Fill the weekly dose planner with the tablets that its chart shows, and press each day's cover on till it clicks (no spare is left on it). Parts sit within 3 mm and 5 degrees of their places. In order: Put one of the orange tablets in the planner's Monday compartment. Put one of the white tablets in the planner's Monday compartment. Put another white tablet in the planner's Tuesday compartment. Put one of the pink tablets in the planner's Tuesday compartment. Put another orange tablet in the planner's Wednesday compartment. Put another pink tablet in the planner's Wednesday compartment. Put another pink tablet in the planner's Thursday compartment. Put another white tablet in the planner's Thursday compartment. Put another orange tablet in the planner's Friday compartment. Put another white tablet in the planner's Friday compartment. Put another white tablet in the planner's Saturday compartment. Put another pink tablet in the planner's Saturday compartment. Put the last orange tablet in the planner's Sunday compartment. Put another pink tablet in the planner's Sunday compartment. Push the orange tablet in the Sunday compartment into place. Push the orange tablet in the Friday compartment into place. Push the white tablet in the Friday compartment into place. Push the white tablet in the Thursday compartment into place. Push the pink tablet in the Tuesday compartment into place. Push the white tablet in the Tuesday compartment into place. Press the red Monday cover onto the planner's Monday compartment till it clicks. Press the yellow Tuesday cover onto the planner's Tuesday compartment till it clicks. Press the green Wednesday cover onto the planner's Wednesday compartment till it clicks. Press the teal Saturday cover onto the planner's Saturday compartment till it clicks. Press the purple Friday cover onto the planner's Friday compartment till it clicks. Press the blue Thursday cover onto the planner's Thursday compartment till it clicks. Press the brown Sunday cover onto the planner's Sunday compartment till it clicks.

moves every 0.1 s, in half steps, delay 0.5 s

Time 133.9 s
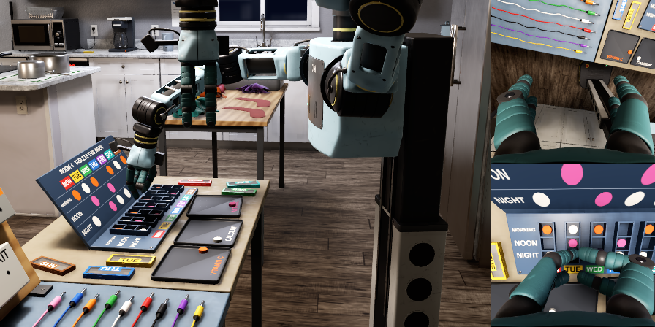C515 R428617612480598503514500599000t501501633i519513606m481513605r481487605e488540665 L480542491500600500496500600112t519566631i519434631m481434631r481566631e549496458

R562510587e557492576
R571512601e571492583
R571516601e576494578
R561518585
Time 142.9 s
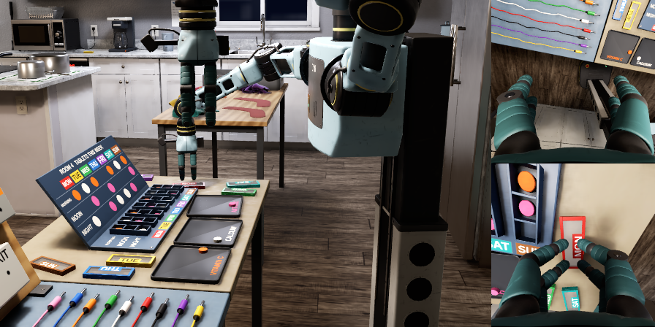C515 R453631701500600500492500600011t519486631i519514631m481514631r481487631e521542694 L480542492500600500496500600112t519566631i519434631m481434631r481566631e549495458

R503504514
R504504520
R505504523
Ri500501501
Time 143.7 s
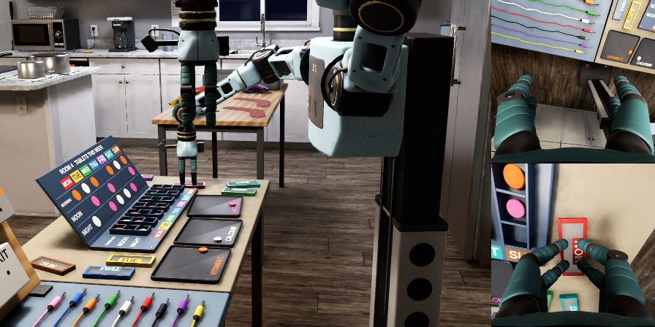C515 R453636703500600500492500600011t519486631i519513631m481514631r481486631e519543693 L480542491500600500496500600112t519566631i519434631m481434631r481566631e548495458

R504474499t500496500i500504500m500504500r500496500
R504482499t500490499i500510499m500511499r500489499
Rt500494499
hold
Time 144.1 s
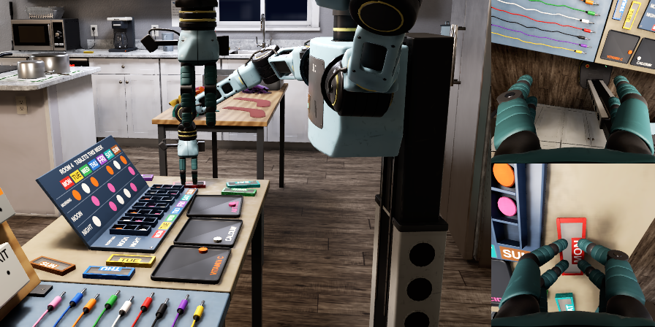C515 R453635705500600500492500600015t519484631i519515631m481515631r481485631e519543693 L480542492500600500496500600112t519566631i519434631m481434631r481566631e548495458

Rm500503500r500497500
Ri500501500
hold
hold
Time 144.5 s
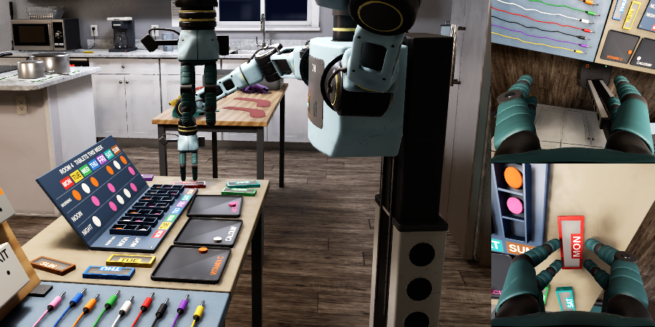C515 R453631705500600500492500600034t519475632i519525632m481525632r481476632e521542694 L480542492500600500496500600112t519566631i519434631m481434631r481566631e549495458

hold
R501518494
R500536492
R500544492
R501538496
R502522498
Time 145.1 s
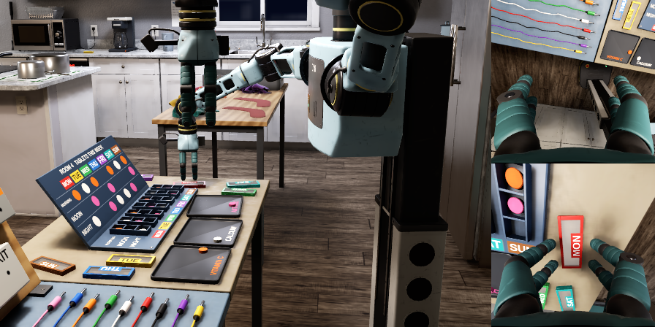C515 R453631705500600500492500600048t519468631i519532631m481532631r481468631e521542694 L480542492500600500496500600112t519566631i519434631m481434631r481566631e549495458

hold
hold
R502502500500498500500t500506500i500494500m500494500r500506500
Rt500512500i500488500m500488500r500512500
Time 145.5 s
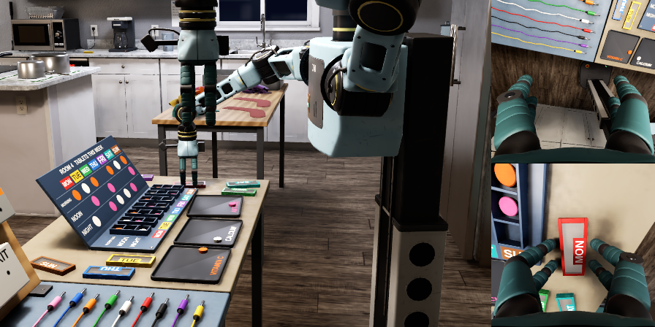C515 R453636704500600500492500600048t519468631i519532631m481532631r481468631e519543693 L480542492500600500496500600112t519566631i519434631m481434631r481566631e549495458

Rm500488500
Rt500503499i500493498m500493498r500507498
Rt500507497i500485495m500486496r500512496
Rt500511496i500479493m500480494r500518494
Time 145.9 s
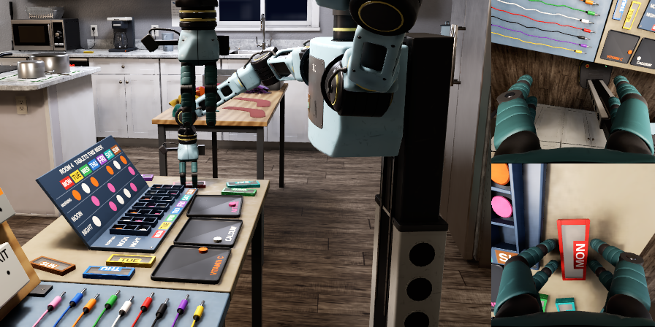C515 R453638704500600500492500600048t519468631i519532631m481533631r481468631e518544693 L480542492500600500496500600112t519566631i519434631m481434631r481566631e549495458

R502500500m500482494
R502488500
R502474498
R497460484500502500500m500483495e505480505
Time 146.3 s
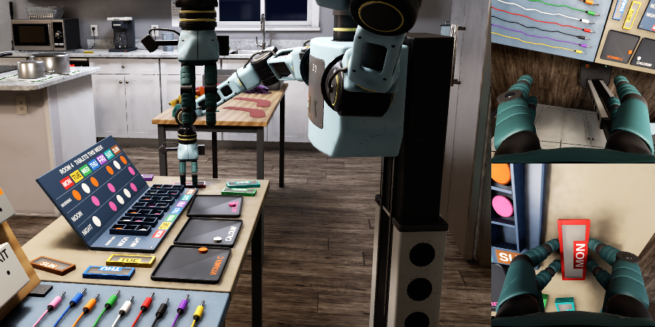C515 R453638704500600500491500600037t519474631i519527631m481527631r481474631e518544693 L480542491500600500496500600112t519566631i519434631m481434631r481566631e548495458

R494454464
R486450434500506500500
R480450406500506500500
R474454387500508500500
R472462379500508500500
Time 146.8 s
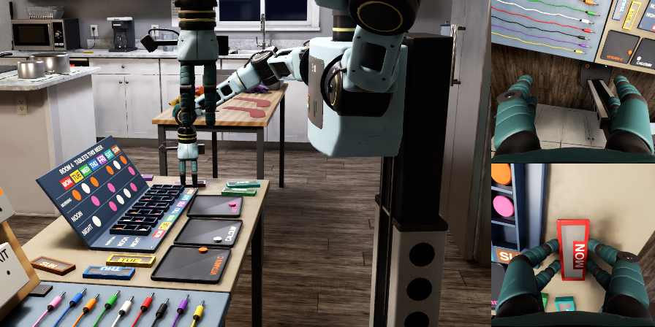C515 R453637704500600500491500600036t519475630i519526631m481526631r481474631e519544693 L480542492500600500496500600112t519566631i519434631m481434631r481566631e548495458

R471470377500508500500
R471476375498508500500
R471482375498508500500e444492467
R471486375498508500500e438492460
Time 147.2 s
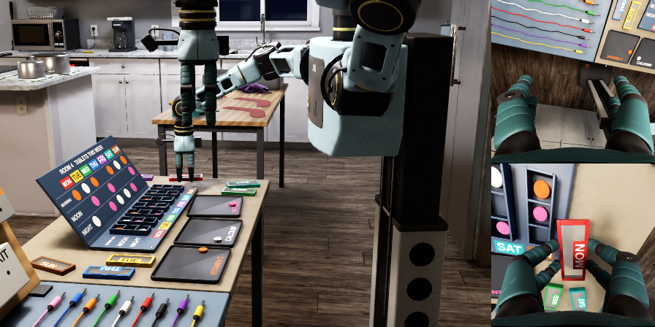C515 R450629695500600500493500600036t519475630i519526631m481526631r481474631e520540694 L480542492500600500496500600112t519566631i519434631m481434631r481566631e549495458

R471490373500506500500e435492453
R471494373500506500500
R471496373498506500500
R471498375498508500500
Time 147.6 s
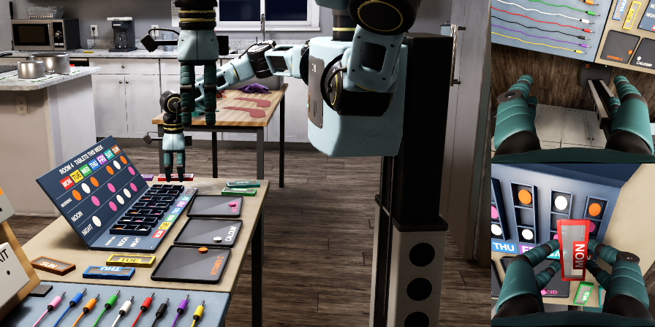C515 R445623673500600501498499600036t519475630i519526631m481526631r481474631e514539691 L480542492500600500496500600112t519566631i519434631m481434631r481566631e548495458

R473502375498508500500
R471504375500508500500
R471508375498508502500
R471512375498508502500
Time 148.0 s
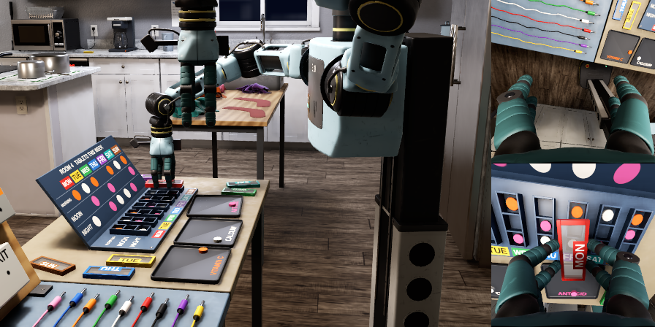C515 R439621651500600501503499600036t519475630i519526631m481526631r481474631e503538683 L480542492500600500496500600112t519566631i519434631m481434631r481566631e549496458

R471518377498508502500
R472522381500506502500e458520390
R479524400500506500500
R484524426
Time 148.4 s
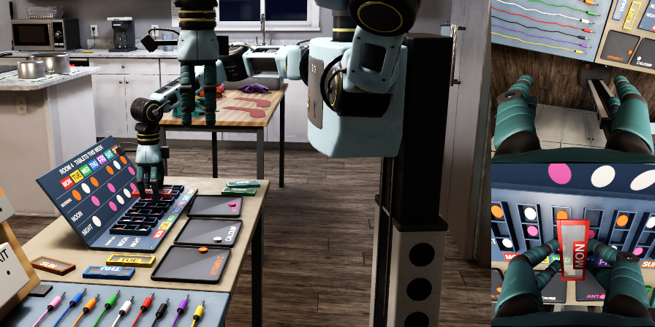C515 R434622630501600500507500600036t519475630i519526631m481526631r481474631e492539671 L480542492500600500496500600112t519566631i519434631m481434631r481566631e549496458

R491524459498504502500
R497522484
R500516498
R501508504
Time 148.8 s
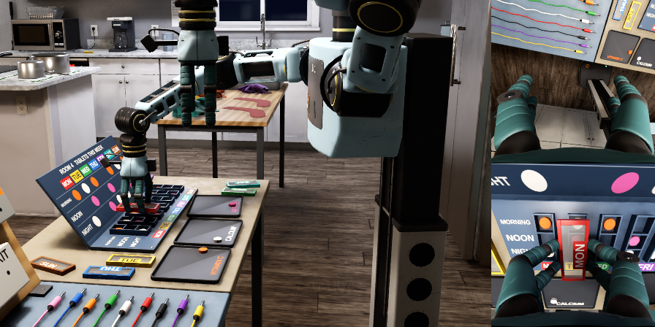C515 R428625608500600500512500599036t519475630i519526631m481526631r481474631e483543654 L480542491500600500496500600112t519566631i519434631m481434631r481566631e549496458

hold
hold
hold
R502502502498498500500t500517495i500473490m500474491r500527490
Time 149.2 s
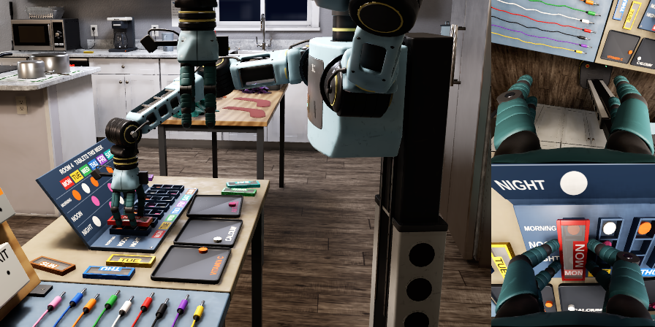C515 R426629598501600500514500599036t519475630i519526631m481526631r481474631e480546644 L480542491500600500496500600112t519566631i519434631m481434631r481566631e549495458

R503506503498498498500t500519494i500470488m500471489r500530488
R503510503t500520493i500469487m500471488r500530487
R503512503
R502516502m500470488
R502518502
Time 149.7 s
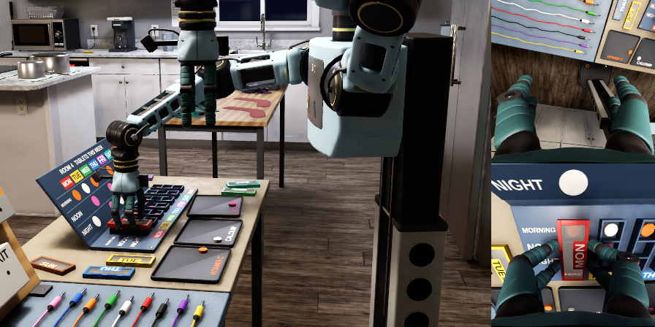C515 R425630598500600500515500599036t519475630i519526631m481526631r481474631e480547643 L480542491500600500496500600112t519566631i519434631m481434631r481566631e549495458

R502518502
R502520502
R502526502
R503530503
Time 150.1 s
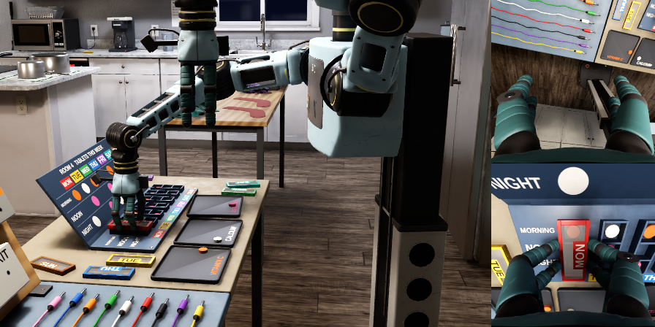C515 R425632598501600499514501599035t519475630i519526631m481526631r481475631e481548643 L480542491500600500496500600112t519566631i519434631m481434631r481566631e549495458

R503530503
R503526503
R503510503
R503496503
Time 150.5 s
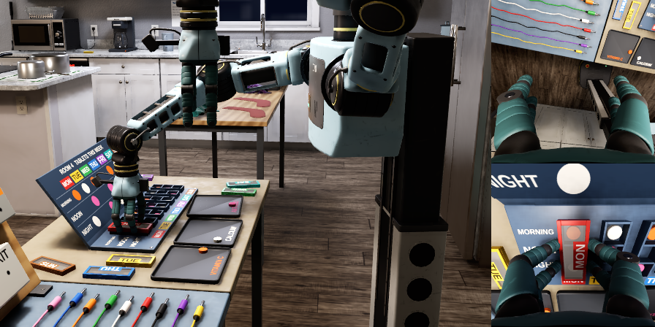C515 R425634598500600499514501599035t519476630i519526631m481526631r481475630e481549642 L481542491500600500496500600112t519566631i519434631m481434631r481566631e549495458

R503494503
hold
hold
hold
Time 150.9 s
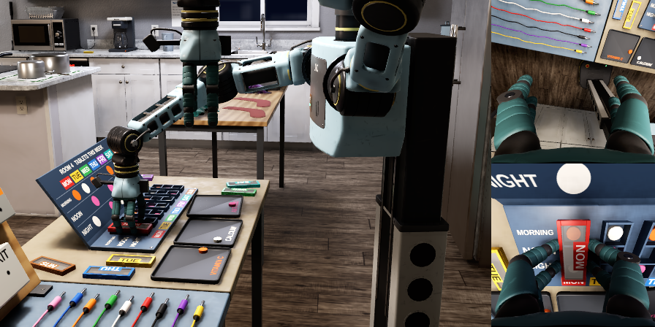C515 R425634598500600499514501599034t519476630i519526630m481526630r481476630e481550642 L481542491500600500496500600112t519566631i519434631m481434631r481566631e548495458

hold
Rt500514496i500476492m500477492r500523492
Rt500505499i500492498m500492498r500508498
Rt500499500i500501500m500501500r500499500
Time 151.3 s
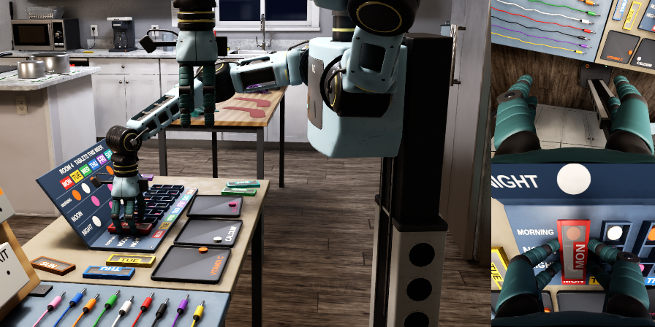C515 R425634598501600499514501599035t519476630i519526630m481526630r481475630e481549643 L480542491500600500496500600112t519566631i519434631m481434631r481566631e548495458

Rt500498500i500502500m500502500r500498500
R502496502
R502484502
R503470497502500500500t500498500i500503500m500503500r500498500
R507462484
R510464463t500497500i500502500r500497500
R516470433
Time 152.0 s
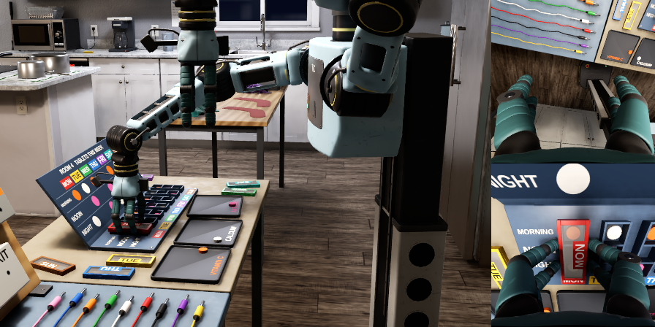C515 R425633598501600499514501599039t519473630i519528630m481528631r481473631e481549643 L480542491500600500496500600112t519566631i519434631m481434631r481566631e549495458

R519476406t500498501i500501501
R523486389r500498501
R526496384500498502500m500501501
R526508384r500499500
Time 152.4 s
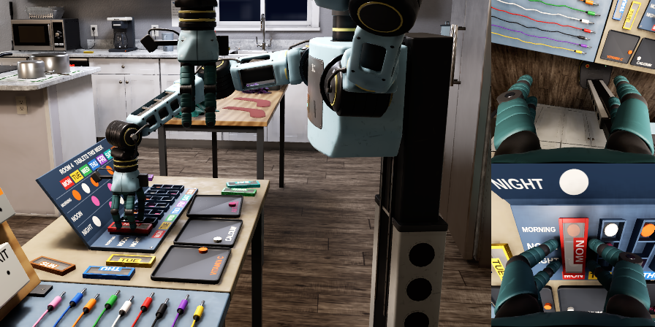C515 R426629597501600500514500599043t519471630i519530630m481530631r481471631e480546643 L480542491500600500496500600112t519566631i519434631m481434631r481566631e549495458

R525518390
R521526409
R517530435
R509522467
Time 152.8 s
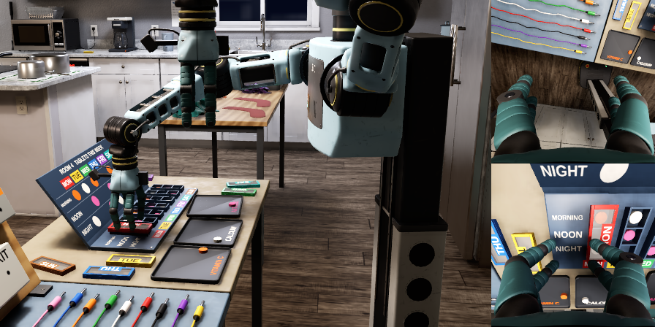C515 R428625583501600500514500599047t519469631i519531631m481531631r481469631e479545634 L480542491500600500496500600112t519566631i519434631m481434631r481566631e549495458

R506510489
hold
hold
hold
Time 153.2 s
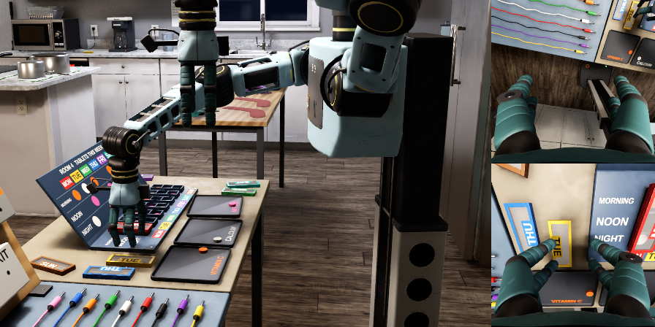C515 R432627565501600501513499599047t519468631i519532631m481532631r481468631e481549617 L480542491500600500496500600112t519566631i519434631m481434631r481566631e549495458

R502500502
hold
R502510502498500500500
R501526504
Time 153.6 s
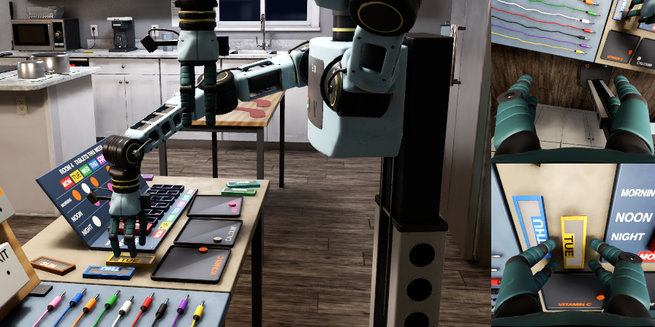C515 R433631559500600500513499599047t519468631i519532631m481532631r481468631e483551612 L480542491500600500496500600112t519566631i519434631m481434631r481566631e549495458

R501540506
R501540506
R503530503t500512500i500488500m500488500r500512500
R502516502t500504499i500494499m500494499r500505499
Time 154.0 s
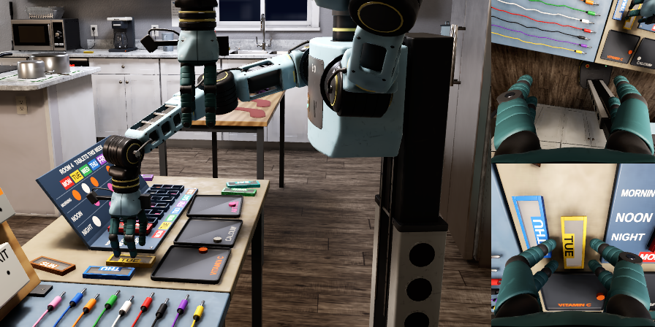C515 R433631559500600500513500599047t519468631i519532631m481532631r481468631e483551612 L480542491500600500496500600112t519566631i519434631m481434631r481566631e549495458

Rt500503500i500496500m500496500r500503501
Rt500504499i500493498m500494498r500504499
Rt500510498i500486497m500486497r500513497
Rt500515496i500479494m500479494r500520494
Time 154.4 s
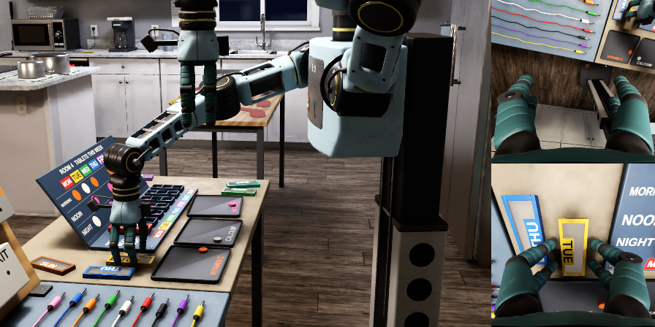C515 R433637559500600500513500599047t519468631i519532631m481532631r481468631e484555610 L480542491500600500496500600112t519566631i519434631m481434631r481566631e549495458

R503494503i500479494m500479494r500520494
R503482503
R501472506500510500500i500479493
R502466510500524500500
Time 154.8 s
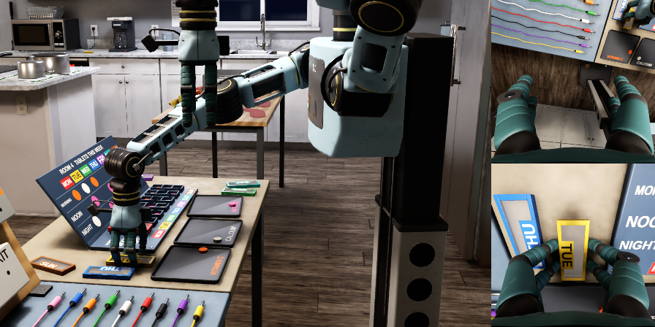C515 R433638559500600500513500599037t519474631i519527631m481527631r481473631e485556608 L480542491500600500496500600112t519566631i519434631m481434631r481566631e549495458

R502466520500546500500
R501464533500568500500
R498466546500586500500
R497468552500594500500
R496474556500594500500
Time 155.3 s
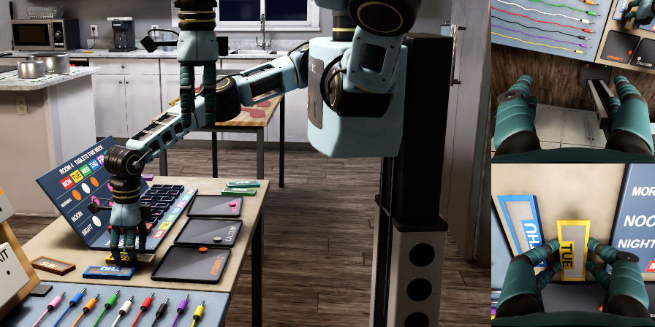C515 R433636559500600500514500599035t519475631i519526631m481526631r481474631e484555610 L480542491500600500496500600112t519566631i519434631m481434631r481566631e549495458

R498478556500594500500
R496482558500594500500e494476550
R497484560500594498500e496478548
R497488560500594498500
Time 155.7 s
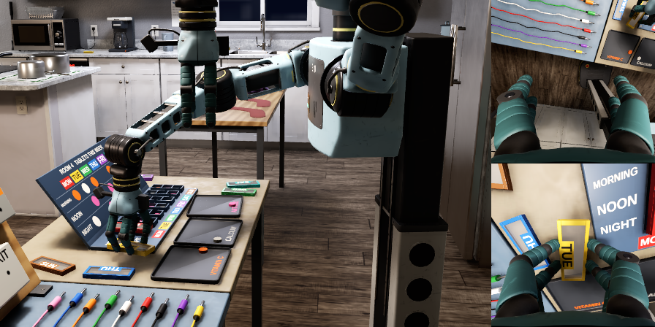C515 R432631562500600500542500591035t519475631i519526631m481526631r481474631e481550618 L480542491500600500496500600112t519566631i519434631m481434631r481566631e549495458

R497492560500596498500
R495492560500596500500
R495494560500594500500
R497496562500594500500
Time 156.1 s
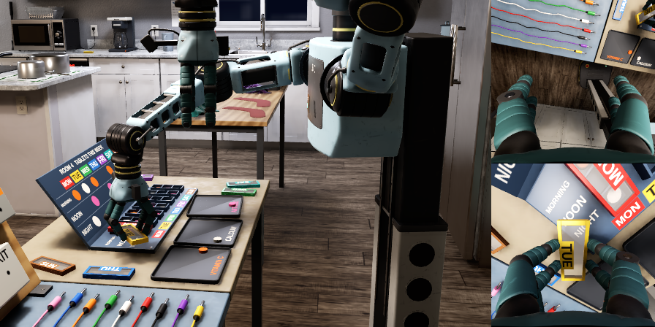C515 R431627572499600500584501554035t519475631i519526631m481526631r481474631e479546628 L480542491500600500496500600112t519566631i519434631m481434631r481566631e549495458

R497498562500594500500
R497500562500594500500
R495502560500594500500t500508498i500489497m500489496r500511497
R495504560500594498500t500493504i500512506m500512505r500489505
